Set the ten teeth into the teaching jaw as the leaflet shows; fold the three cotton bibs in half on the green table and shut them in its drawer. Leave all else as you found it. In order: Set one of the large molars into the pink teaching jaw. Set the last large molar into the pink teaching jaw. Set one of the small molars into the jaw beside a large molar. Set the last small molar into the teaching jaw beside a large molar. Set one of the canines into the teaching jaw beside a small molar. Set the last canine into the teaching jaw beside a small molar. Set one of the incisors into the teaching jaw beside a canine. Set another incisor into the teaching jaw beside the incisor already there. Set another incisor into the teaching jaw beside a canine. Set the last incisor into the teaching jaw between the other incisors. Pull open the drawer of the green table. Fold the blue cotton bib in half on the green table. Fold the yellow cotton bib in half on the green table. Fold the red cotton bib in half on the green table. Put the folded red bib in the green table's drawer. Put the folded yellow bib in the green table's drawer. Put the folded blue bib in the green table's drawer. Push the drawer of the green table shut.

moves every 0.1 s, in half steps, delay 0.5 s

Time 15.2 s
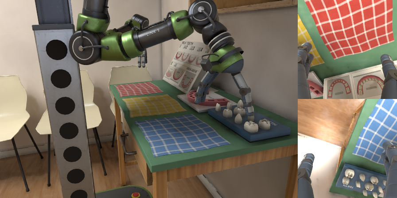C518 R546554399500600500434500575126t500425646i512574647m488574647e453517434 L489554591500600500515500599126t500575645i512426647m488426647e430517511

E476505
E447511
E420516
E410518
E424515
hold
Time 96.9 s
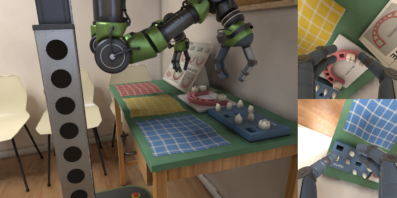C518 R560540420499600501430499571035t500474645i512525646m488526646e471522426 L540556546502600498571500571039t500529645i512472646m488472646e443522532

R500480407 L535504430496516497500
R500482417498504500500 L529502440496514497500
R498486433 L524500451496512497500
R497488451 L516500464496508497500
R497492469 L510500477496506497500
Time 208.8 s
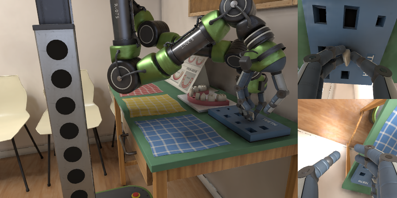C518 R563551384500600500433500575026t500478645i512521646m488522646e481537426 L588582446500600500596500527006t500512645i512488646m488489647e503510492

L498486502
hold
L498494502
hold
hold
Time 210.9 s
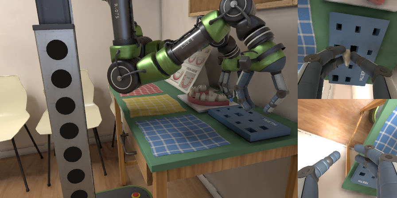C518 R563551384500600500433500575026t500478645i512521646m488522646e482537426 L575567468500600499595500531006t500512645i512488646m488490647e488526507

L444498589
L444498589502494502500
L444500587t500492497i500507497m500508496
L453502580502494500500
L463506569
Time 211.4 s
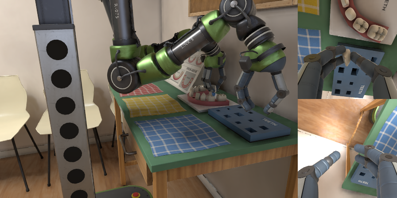C518 R563551384500600500433500575026t500478645i512521646m488522646e482537426 L563566487501600500594500535006t500512645i512489646m488490647e474533519

L475508555500496500500
L482508540m500509497
L490504525t500492497
hold
hold
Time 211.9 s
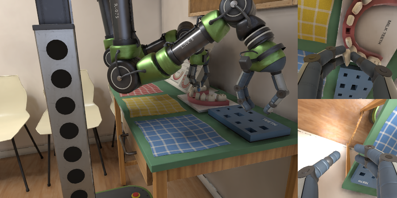C518 R563551384500600500433500575026t500478645i512521646m488522646e482537426 L552567506500600500592500539006t500512645i512488646m488489646e460537528

L498500500
hold
hold
hold
L498502502500504500500
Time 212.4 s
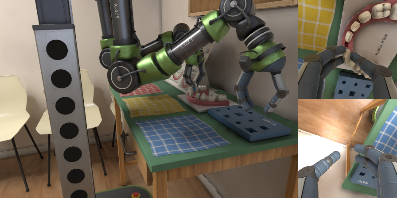C518 R563551384500600500433500575026t500478645i512521646m488522646e482537426 L549568513500600500592500540006t500512645i512488646m488489647e454537531

L498504502500508500500
L498510502500516500500
L498512502500522500500
L496516501500524498500
L496514501500524498500
L496512499500522498500
L498508500500516500500
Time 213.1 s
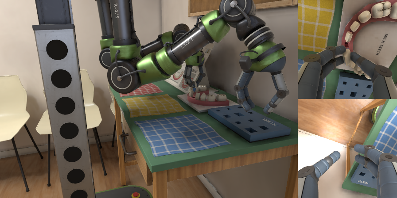C518 R563551384500600500433500575026t500478645i512521646m488522646e482537426 L549568513500600500593500537006t500512645i512488646m488489647e454537531

L498506500500510500500
L498502502
hold
hold
hold
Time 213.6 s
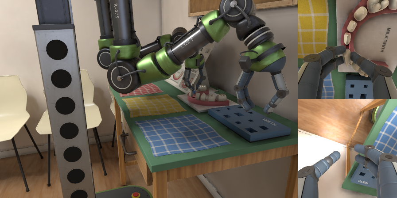C518 R563551384500600500433500575026t500478645i512521646m488522646e482537426 L549572513500600500598500520006t500512645i512488646m488489647e451537532

L498502500
L498504500
L498508500
L498510500
L498514502
L496518501
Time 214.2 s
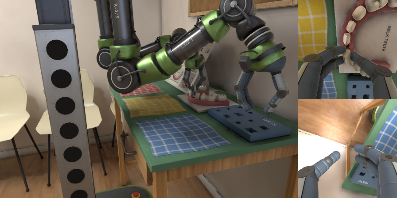C518 R563551384500600500433500575026t500478645i512521646m488522646e482537426 L549572513500600500598500517006t500512645i512488646m488489647e450537532

L498520502
L498518500
L498516500498502500500
L498514500
L498510500
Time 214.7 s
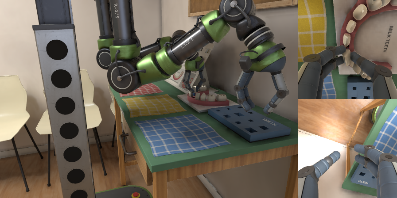C518 R563551384500600500433500575026t500478645i512521646m488522646e482537426 L549575513500600500598500518006t500512645i512488646m488489647e450537532

L498506500
L498504502
hold
hold
hold
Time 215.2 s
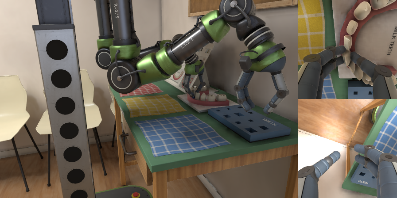C518 R563551384500600500433500575026t500478645i512521646m488522646e482537426 L549579513500600500599500517006t500512645i512488646m488489647e449537532

L498502500
L498504500
L498506500
L498508500
L498508502
L498508502
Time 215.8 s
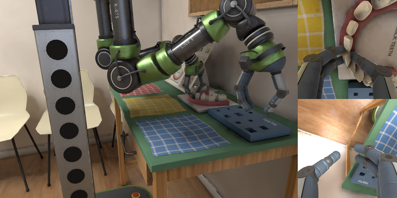C518 R563551384500600500433500575026t500478645i512521646m488522646e482537426 L549580513500600500599500517006t500512645i512488646m488489647e449537532

L498506502m500509496
Lt500490496i500509497m500510496
Lt500489495i500510496m500511495
Lt500488495
hold
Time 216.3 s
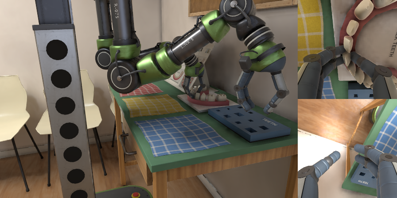C518 R563551384500600500433500575026t500478645i512521646m488522646e482537426 L549581513500600500599500517006t500512645i512488646m488490647e449537532

hold
L498502502
L498498502
hold
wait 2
Lt500494498i500505498m500506498
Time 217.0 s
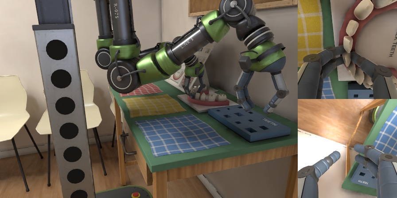C518 R563551384500600500433500575026t500478645i512521646m488522646e482537426 L549581513500600499599500517006t500512645i512489646m488490646e449537532

Lt500501500i500501500m500501500
Lt500502500i500498500m500499500
Lt500503500i500497500m500497500
Lt500503500i500496500m500496500
Lt500508500i500491500m500490500
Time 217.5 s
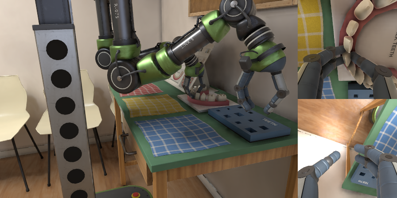C518 R563551384500600500433500575026t500478645i512521646m488522646e482537426 L549581513500600500599500517006t500512645i512489646m488490646e449537532

Lt500507500
Lt500506500
hold
hold
hold
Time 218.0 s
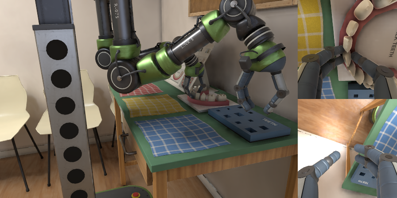C518 R563551384500600500433500575026t500478645i512521646m488522646e482537426 L549581513500600500599500517011t500515645i512486646m488488647e449537532

hold
L498488500
L498476500
L498460500
L495450503500498500500
L488440514500492500500
L477440529500484500500
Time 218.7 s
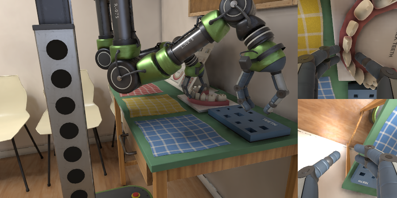C518 R563551384500600500433500575026t500478645i512521646m488522646e482537426 L549581513500600500599500517028t500523645i512478646m488478647e449537532

L465454545500476500500
L457472556500472500500t500505500i500495500m500495500
L452484562500468500500t500508500i500492500m500492500
L452488564502468500500
L452490562502468500500m500495500
